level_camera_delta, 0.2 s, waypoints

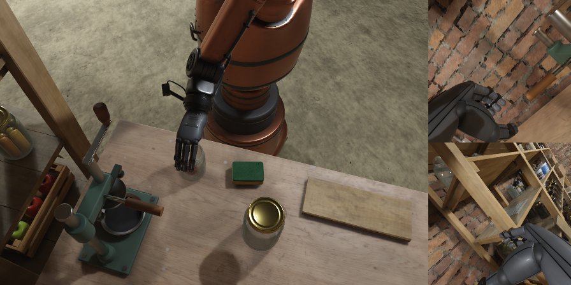R -241 548 775, -6 3 -100, -100 1 6, 81, tips 13 -10 103, 18 89 104, 3 90 105, -11 90 102. L -78 723 386, -14 86 -48, 12 50 86, 31, tips 12 -18 105, 18 -61 105, 3 -62 105, -10 -63 102. Camera 1911, -1 86 51, 100 1 0

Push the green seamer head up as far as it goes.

R500500500 L480507502481503501501t500500500i500500500m500500500r500500500
